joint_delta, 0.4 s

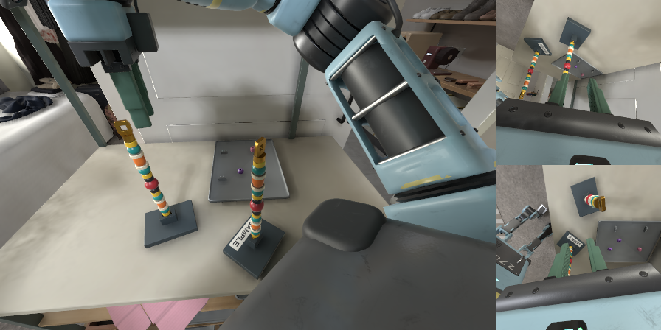R joints 150 25 -87 86 -61 108 2, 471 -114 352, 1 0 -100, 90 -43 1, 30. L joints 124 30 -68 68 120 -89 130, 591 107 294, -7 -67 -74, 100 -9 -1, 34. Torso joints 391. Base. Head -43 40. Camera 182 -58 464, 56 -52 -65, -68 -73 0

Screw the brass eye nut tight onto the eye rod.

R515522495541523493520500 L502500500500500499501500 T499 B500500500 E501500
